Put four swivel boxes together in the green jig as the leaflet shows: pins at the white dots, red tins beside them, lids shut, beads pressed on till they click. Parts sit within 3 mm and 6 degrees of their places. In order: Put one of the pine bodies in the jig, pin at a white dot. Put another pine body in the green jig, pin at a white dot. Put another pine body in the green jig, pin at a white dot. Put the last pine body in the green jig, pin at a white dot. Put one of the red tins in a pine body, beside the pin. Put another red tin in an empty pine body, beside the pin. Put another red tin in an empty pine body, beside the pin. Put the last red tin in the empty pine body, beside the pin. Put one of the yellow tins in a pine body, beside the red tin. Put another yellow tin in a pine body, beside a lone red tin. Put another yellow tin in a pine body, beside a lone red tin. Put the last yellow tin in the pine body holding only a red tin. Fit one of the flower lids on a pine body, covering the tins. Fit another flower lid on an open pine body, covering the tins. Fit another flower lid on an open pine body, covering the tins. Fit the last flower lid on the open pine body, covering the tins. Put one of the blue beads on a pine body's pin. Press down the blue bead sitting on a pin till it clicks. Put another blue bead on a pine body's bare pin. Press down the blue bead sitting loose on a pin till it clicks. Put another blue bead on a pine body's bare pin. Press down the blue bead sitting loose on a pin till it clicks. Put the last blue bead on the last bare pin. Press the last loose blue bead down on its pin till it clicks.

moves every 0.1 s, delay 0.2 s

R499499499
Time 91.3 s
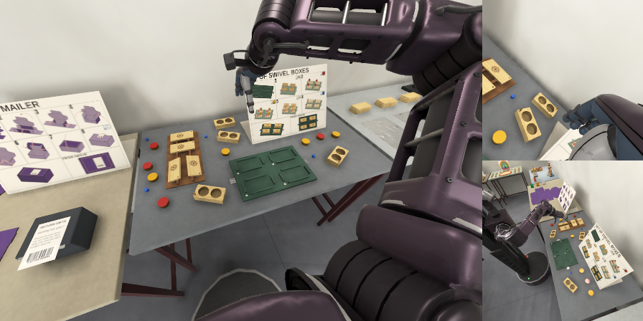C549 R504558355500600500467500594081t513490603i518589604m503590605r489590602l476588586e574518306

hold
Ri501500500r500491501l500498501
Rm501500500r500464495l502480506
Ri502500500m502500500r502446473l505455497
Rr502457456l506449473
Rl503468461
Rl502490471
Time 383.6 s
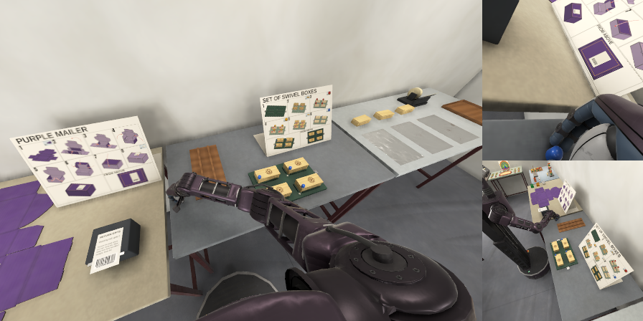C549 R435659330500600500410500543011t512528604i520551605m505552605r492534555l482533550e520608300

Rt501505499i499498499m500500499r500500498l500500499
Rt501504499i499500499l500500498
Rt500505498i500497499m500498499r500500497
Rt500504499l500500498
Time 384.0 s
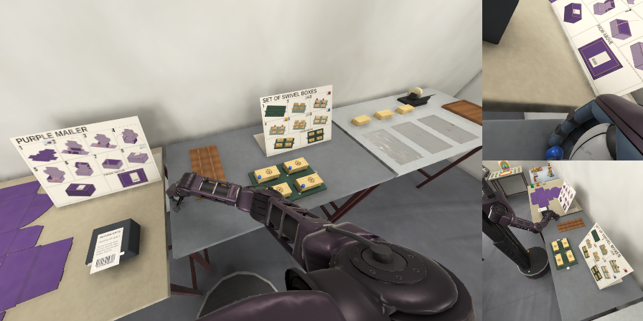C549 R435659330500600500410500543010t513529604i520551605m506551605r492534554l482533549e520608300

Rr499500498
Rl500501498
Ri499498500r500501499
R500497499
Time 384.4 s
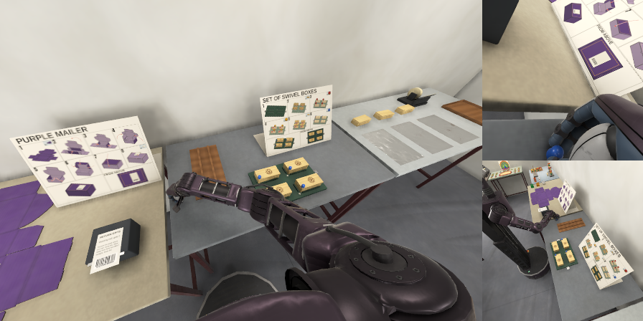C549 R435659330500600500410500543009t512529604i520549605m506551605r492534552l482533547e520608300

R500487499
R501475500
R507463499
R516457499500501499500e519489515
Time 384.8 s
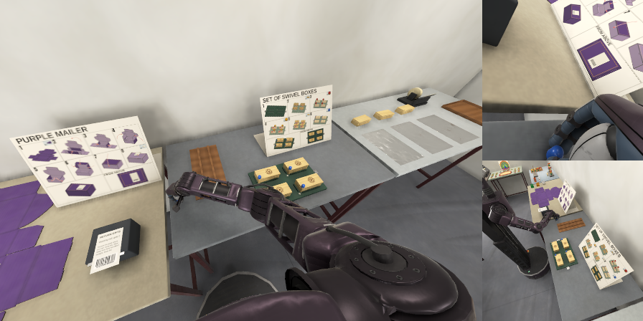C549 R435655330500600500410500543009t512529604i520550605m506551605r492534551l482534546e521607301

R534463500500503499500t500505499i500497499m500497499r499501499e534492514
R552473500500504500500t500506498l500500499e550497509
R565485499499505500500i499496499r500501498
R569495499499505499500t501507498
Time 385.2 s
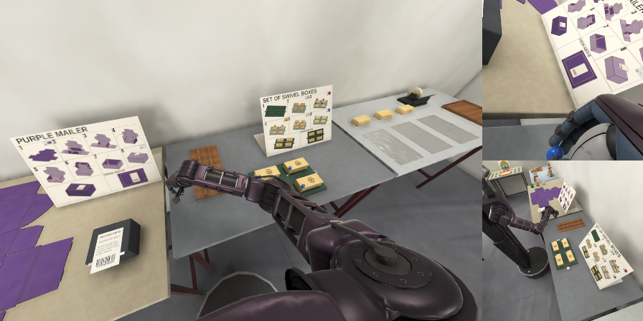C549 R446640330500600501411500546009t512529604i520550605m506551605r492535550l482534545e535605306

R568499499499505499500
R568500499499505499500r500500499
R570501499500505500500
R569501499500505500500
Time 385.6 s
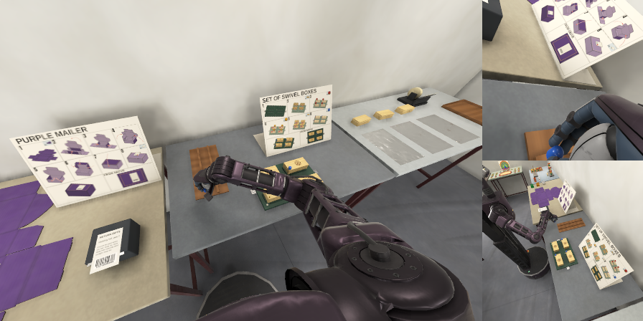C549 R474637330500600500415500552008t512529604i520550606m506551605r492536549l482534545e562603302

R569500499499505499500
R567500500499505499500
R562501500500505499500
R557502499500505500500
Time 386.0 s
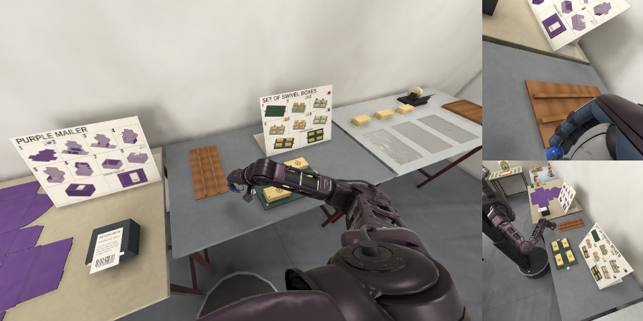C549 R503637330500600500419500558008t512529604i520550606m506551605r492536549l482534544e588592292

R549504499500504500500
R540507500500503500500
R527512500499502499500
R516514500
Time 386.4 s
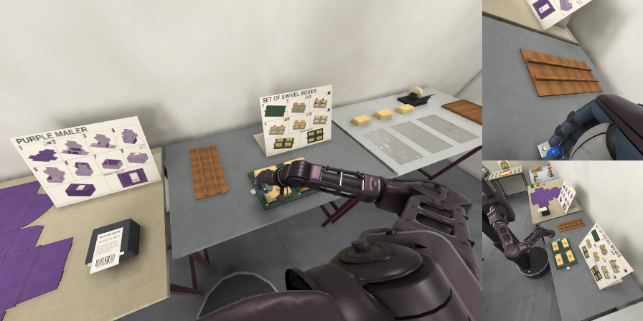C549 R528639330499600501423499564008t512529604i520550606m506551605r492536549l482534544e602576284

R507510500
hold
hold
hold
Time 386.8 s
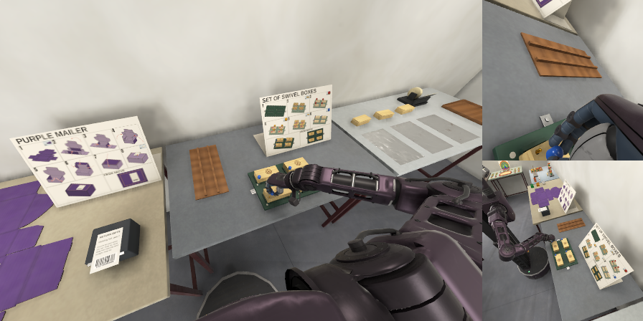C549 R533643330500600500424500564008t512530604i520550606m506551605r492536549l482534544e603574282

hold
hold
R498500500
hold
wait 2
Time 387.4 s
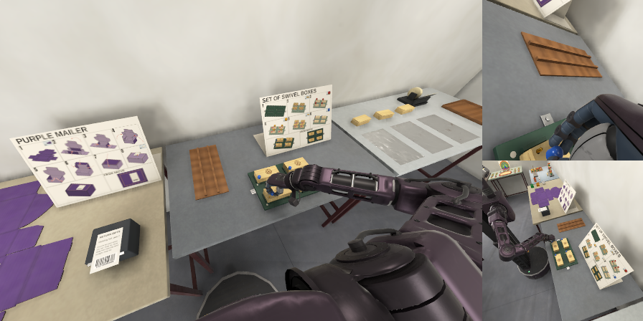C549 R533643330500600500424501565008t512530604i520550606m506551605r492536549l482534544e603575282

R495500497501501501500
R493501496502500501500
R493502496502500501500
R495503497
R497504498
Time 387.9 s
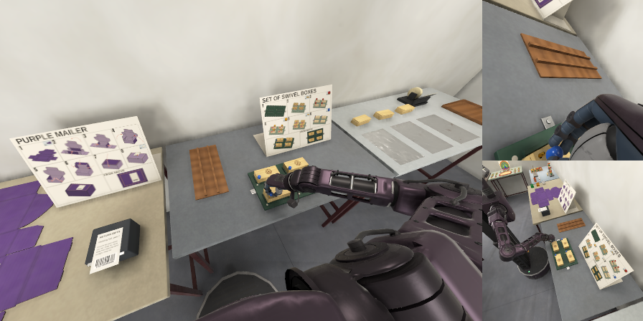C549 R531643329499600502424498565008t512530604i520550606m506551605r492536549l482534544e603576282

R499505499
R499505500
R499505500
hold
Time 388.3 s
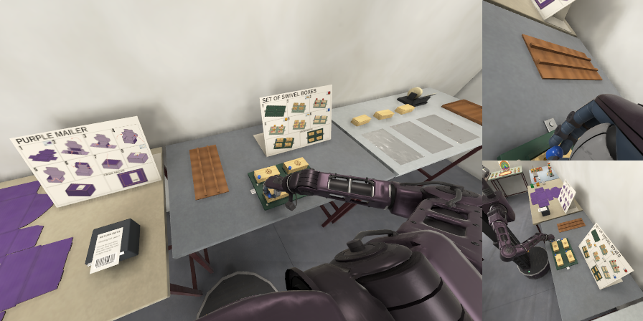C549 R530645329499600502424498565008t512530604i520550606m506551605r492536549l482534544e602578282

hold
hold
R499501499t500506498m499497499l500501499
R499502499t500504499i500497499m499498500
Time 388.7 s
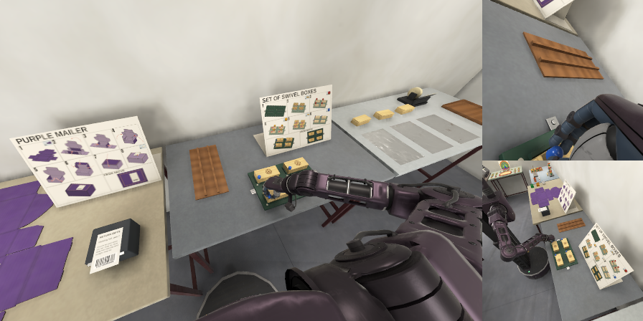C549 R530646329499600502424498565008t512530604i520550606m506551605r492536549l482534544e602578282

Rt500501500i500499500m500499500l501500500
Rt500499500i500501500m501501500l500499501
R499500500t501497500i500504500m501503500
Rt501496500i500505500m500505500
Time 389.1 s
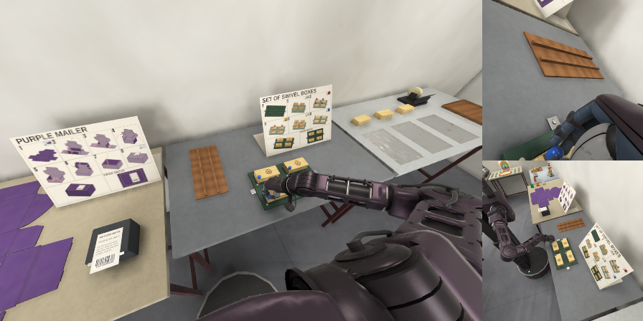C549 R530647329499600502424498565009t512529604i520550606m505551605r492536548l482535544e602579282

hold
Ri500503500m500502500r500500501l500500501
Rt500498500r500500503l500500502
Rr500500503l500500503
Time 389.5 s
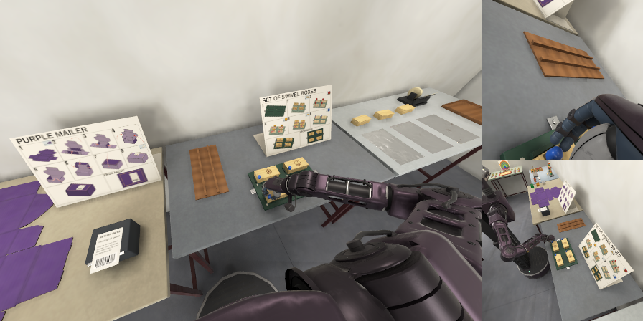C549 R530647329499600502424498565018t513525604i520555606m506556605r492536548l481534545e602579282

Rr500500503
hold
Rr500500502l501500501
Rl501500501
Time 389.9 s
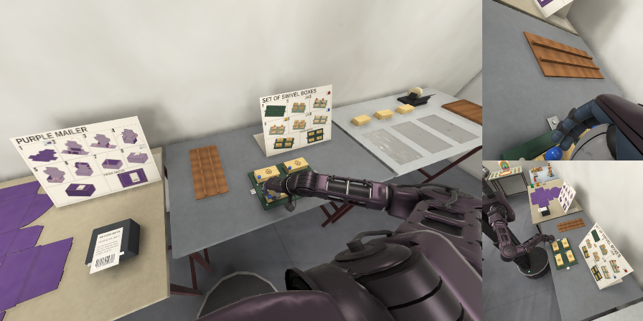C549 R530647329499600502424498565020t512524604i520556606m506556605r492535553l482534548e602579282

hold
R500496499r500499501l500500501
R500492499499500499500
R502490499
R505491499r500499501l500499501
R508495498499500500500
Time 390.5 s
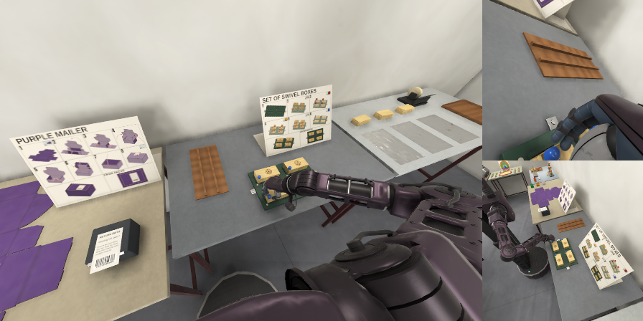C549 R531644329500600501424499565020t512523604i520556606m506556605r492535554l482534549e603577282

R508498498
R505501499
R501504499
R499506499
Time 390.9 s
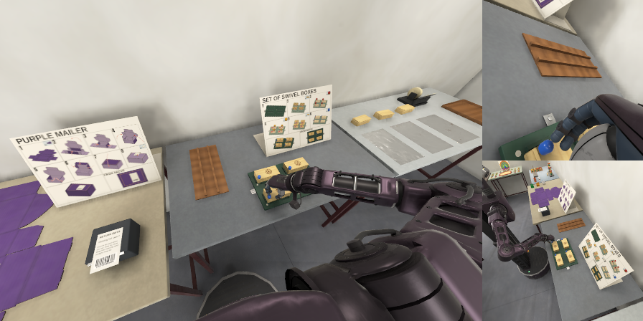C549 R534643328499600500424499565020t512523604i520556606m506556605r492534555l482533550e604573281

R499506500
R500508500
R500510499
R500510499
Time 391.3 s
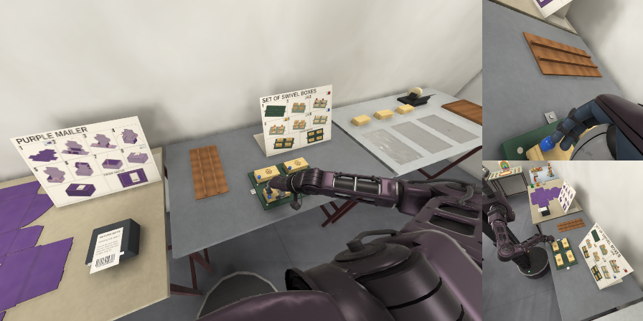C549 R534644329499600501424499565019t512523604i520555605m506556605r492534555l482533550e604574282

hold
R501505499i500503501
R502501498i500504501
R501497499
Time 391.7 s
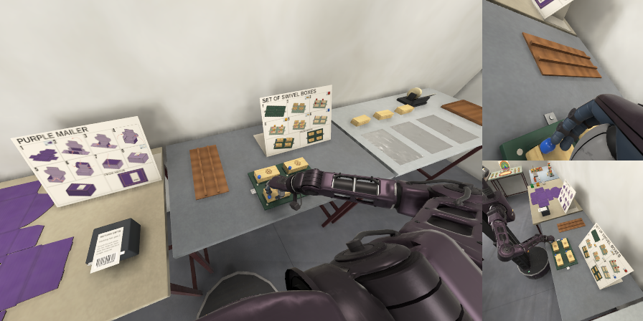C549 R534645329498600501424498565018t512523604i520553604m506556605r492534555l482533550e604574282

R499494500i500502501
R494495501
R491499501i500499500
R490503502
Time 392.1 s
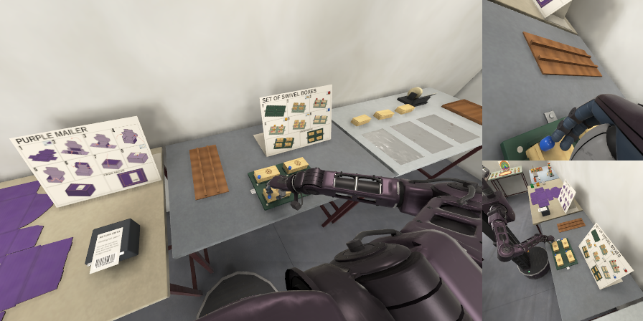C549 R534643328499600500424499565021t512523604i520557606m506556605r492534555l482533550e604573281

R492507502
R494510501i500499500
R497510499
R499507499
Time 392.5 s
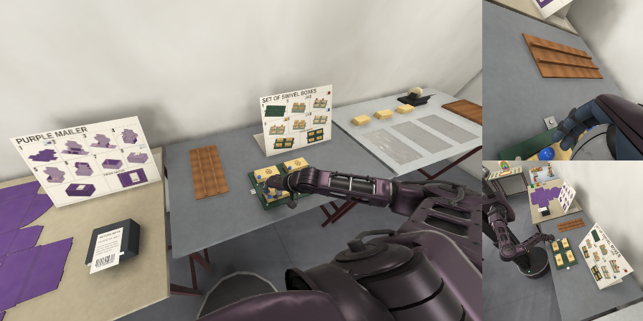C549 R531645329500600500424500565020t512523604i520556605m506556605r492534555l482533550e602578282

hold
hold
Rt500504501i500494500m500495500
hold
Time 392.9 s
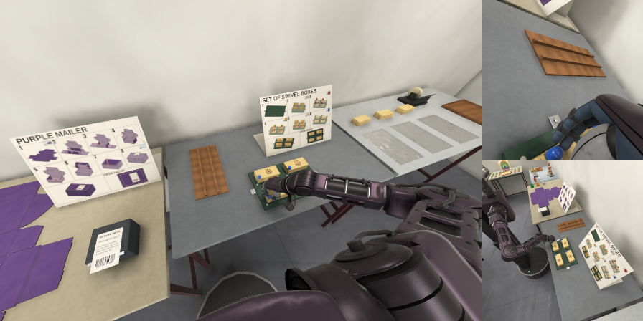C549 R530647329500600500424500565020t512523604i520556606m506556605r492534555l482533550e602579282

Rt500505500i500494500m499494500
Ri500497499m499498499
Rt501508497i500495498m500496498r500500499l501500499
Rt501513495i499493497m500494497r500500497l501500498
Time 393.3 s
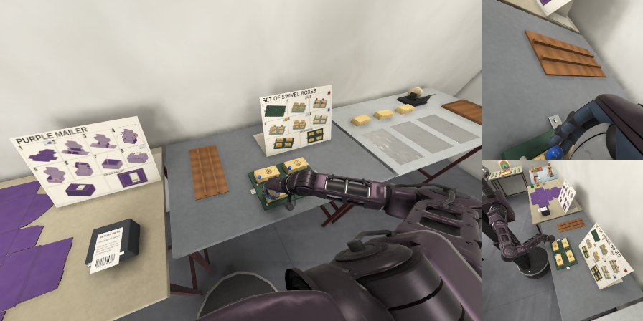C549 R530647329500600500424500565010t513527605i520549605m505550605r492534555l482533550e602579282

Rt501515494i499493497m500493497
Ri498493498l501500498
Rt501513496r500500498l501500498
Rt501508498i499495499m500496499r500500498
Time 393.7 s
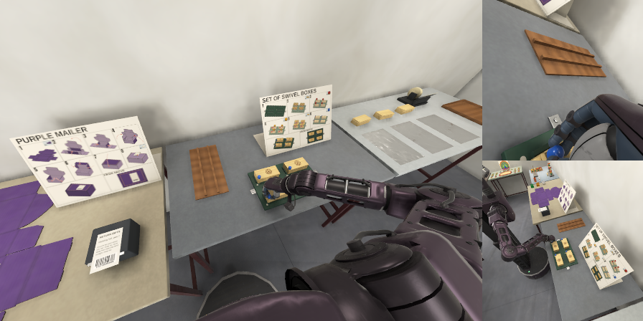C549 R530647329500600500424500565007t513530604i520549605m505549605r492534552l483533548e602579282

R499498500r500500498l500500498
R499496500r500500498l500500498
Rr500500498
hold
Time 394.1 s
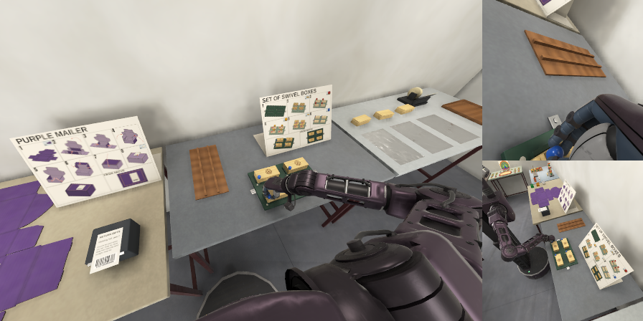C549 R530647329500600500424500565007t513529604i520548605m506550605r492534550l483533545e602579282

Rr500501498l500501499
Ri499496498
Rt501508497l500501499
R499501499r499501499
R499502499t501506498i499497499m500497498
R499502499t500502500i500499500m500499500r500500501
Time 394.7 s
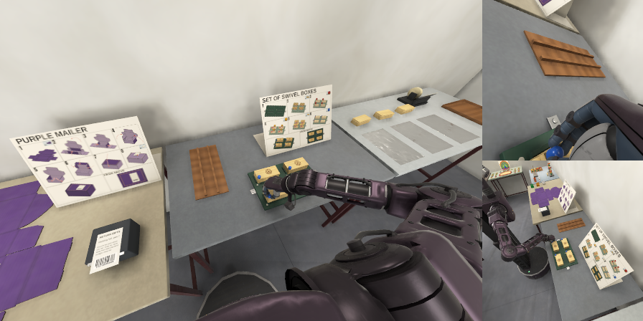C549 R530647329500600500424500565007t513529604i520548605m506550605r492534548l482534544e602579282

Rt500499500i500501500m500501500r501499500
Rt500497500i500503500m500504500
Rt500495500i500505500m500506500
hold
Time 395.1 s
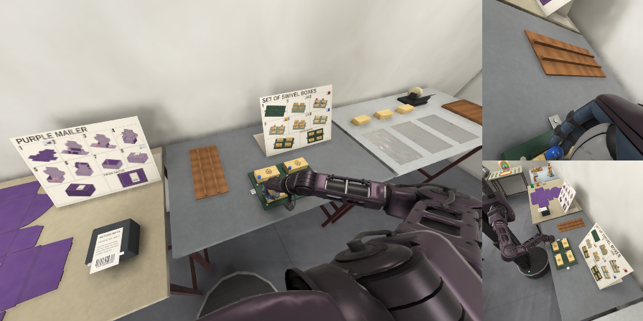C549 R530647329500600500424500565011t513527604i520550605m506551605r492534548l482534543e602579282

Rt500498500i500504500r500500502l500500501
Rr499499503l500499503
Rr499500506
Rl500499505
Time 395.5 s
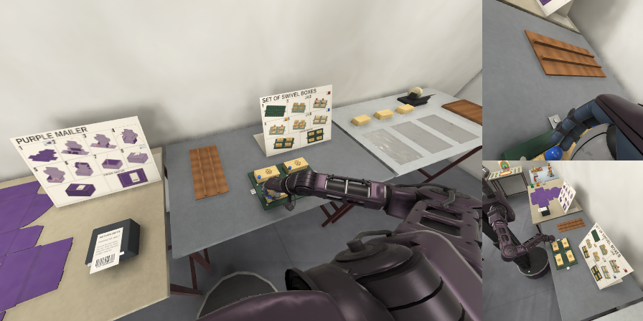C549 R530647329500600500424500565019t513523604i520555605m506556605r492534549l482534545e602579282

Rr500500502
Rr500500502
hold
R499498500t500493500i500506500m500506500
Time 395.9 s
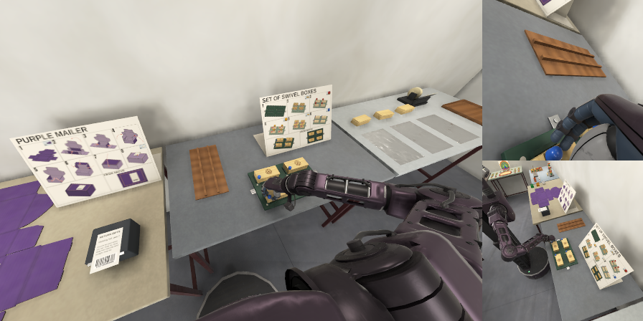C549 R530647329500600500424500565020t513523604i520555605m506556605r492533554l482533549e602579282

R499489500t500482500i500518500m500518500r500500501
R500478499t500472500i499529500m500528500
R503469498t500473499i499525500m500527500
R509463498
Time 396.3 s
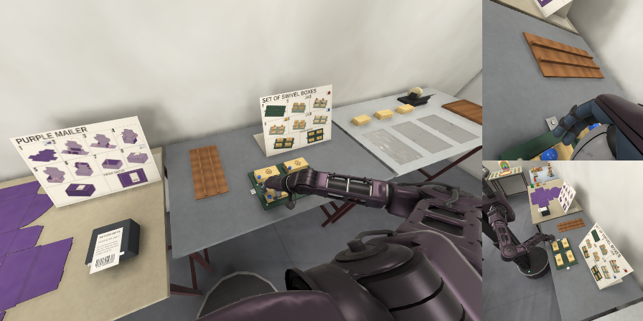C549 R530643329499600500424499565053t513507605i520573606m506573606r492533555l482533550e603576282

R518462496i500506498
R525464494i500503499
R526471494
R525479494
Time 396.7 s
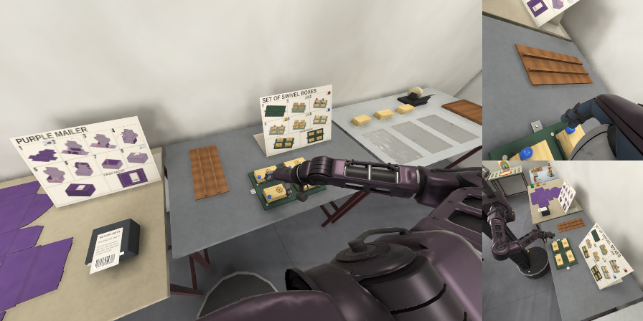C549 R538627328500600500424499565081t513490603i520588604m506590606r492533555l482533550e608558279

R521485495e502463488
R516490496
R509494498
hold
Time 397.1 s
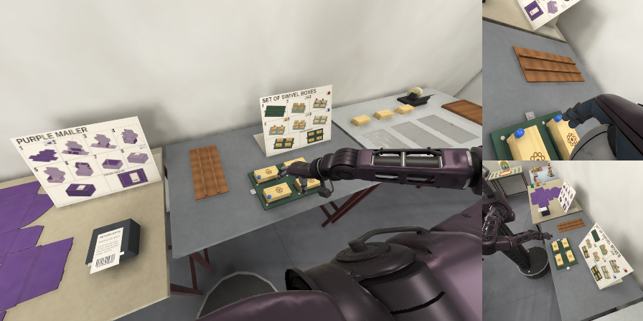C549 R547620326499600501424499565081t513490603i520590604m506590606r492533555l482533550e609542275

R499500500
hold
hold
hold
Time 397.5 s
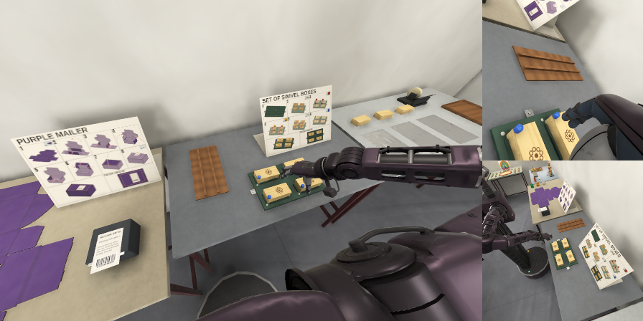C549 R548620326499600500424499565081t513490603i520590604m506590606r492533555l482533550e609540274

hold
hold
hold
hold
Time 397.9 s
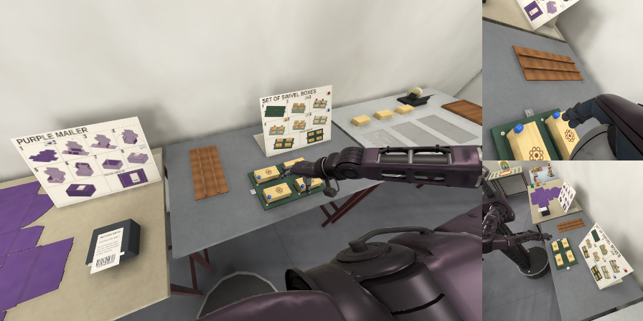C549 R548620326500600500424500565081t513490603i520590604m506590606r492533555l482533550e609540274

hold
hold
hold
hold
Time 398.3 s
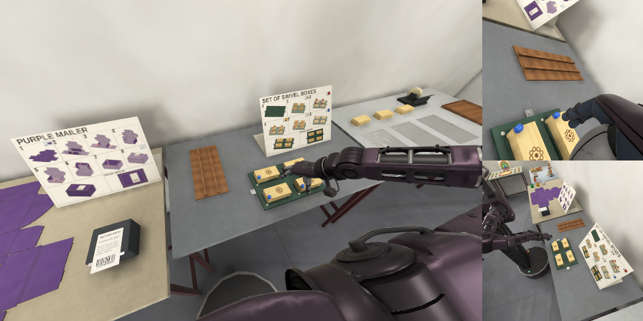C549 R548620326500600500424500565081t513490603i520590604m506590606r492533555l482533550e609540274

done
